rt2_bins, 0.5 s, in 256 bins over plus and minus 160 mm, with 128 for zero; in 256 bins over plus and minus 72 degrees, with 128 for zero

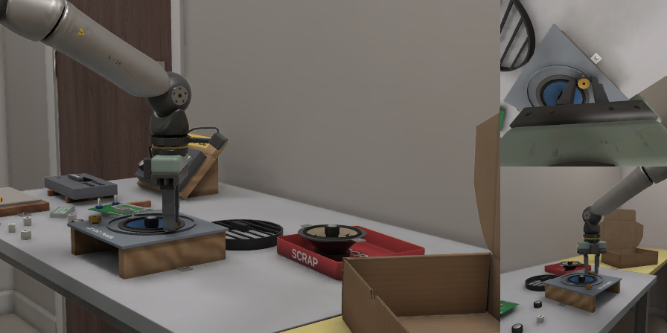R 435 -41 78, 0 0 -100, -66 -75 0, 31. Camera -320 -1270 408, 60 79 -16, 80 -60 0

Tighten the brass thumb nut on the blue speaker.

0 128 128 128 128 128 118 255
